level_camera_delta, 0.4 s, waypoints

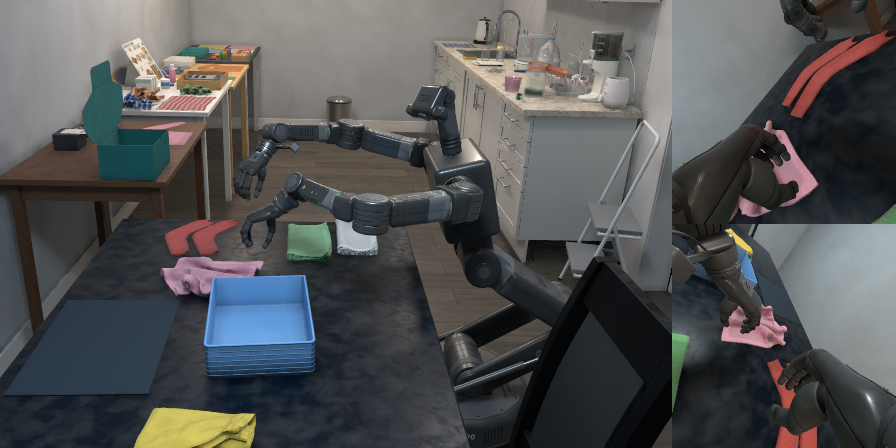R -256 720 2045, -12 99 -7, -55 -12 -82, 29, tips 15 25 124, 21 69 125, 4 69 125, -12 69 122, -28 71 109. L -217 804 1847, -13 98 -12, 99 12 -13, 29, tips 15 -24 125, 21 -68 125, 4 -69 125, -12 -69 122, -28 -72 110. Base. Camera 1632, 1 37 93, 100 -2 0

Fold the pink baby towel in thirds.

R500500500t500500500i500500500m500500500l500499500 L502511499500493497499t500499499i500501500m500500500r500500500l500499500
